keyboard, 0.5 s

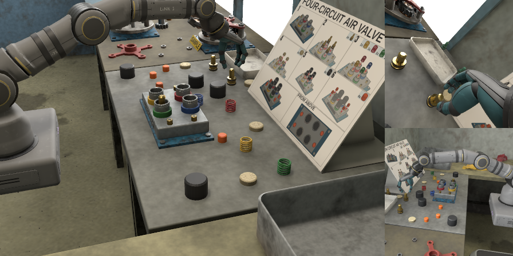R 106 495 1272, 0 100 -1, 90 0 43, 31, tips 13 18 104, 20 61 105, 5 61 105. Base. Camera 562, -1 49 87, 100 2 0

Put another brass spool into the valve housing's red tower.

> f14 x16 thumb 0 5 0 index 0 -9 0 middle 0 -6 0
